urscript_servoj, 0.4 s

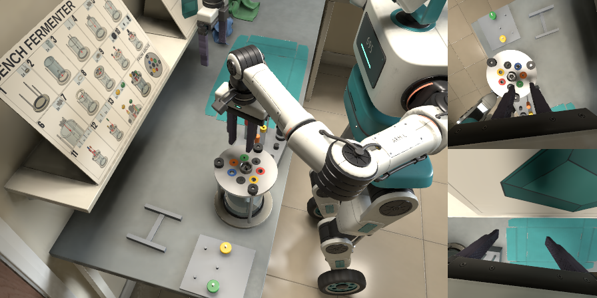R joints 103 37 -97 76 -80 94 -118, 550 -240 232, 0 0 -100, -39 -92 0, 128. L joints 102 38 -91 98 -79 95 -60, 464 168 238, -1 0 -100, 86 -51 0, 40. Torso joints 387. Base. Camera 501 791 973, 1 -63 -77, -100 -2 0
servoj([1.7988, 0.6446, -1.6876, 1.3230, -1.3983, 1.6328, -2.0678]) # right
rq_move(0) # right
servoj([1.7867, 0.6681, -1.5885, 1.7092, -1.3800, 1.6627, -1.0557]) # left
rq_move(175) # left
set_torso([0.387])
set_base([0.000, 0.000, 0.0000])

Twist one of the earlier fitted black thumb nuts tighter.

servoj([1.7900, 0.6643, -1.6076, 1.6617, -1.3898, 1.6503, -0.6018]) # left
set_base([0.000, 0.000, -0.0007])
